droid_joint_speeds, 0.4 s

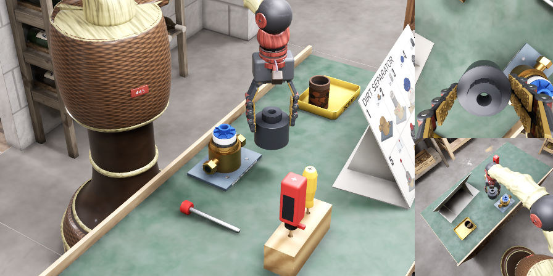R joints -7 43 13 66 0 58 -146, 770 94 157, 1 0 -100, -45 -89 -1, 84. Torso joints 248. Camera 1897 -739 1102, -71 41 -58, 52 85 -3

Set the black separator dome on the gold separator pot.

[0.16, -0.42, 0.09, 0.38, 0.00, -0.06, -0.18, 0.47, 0.000]
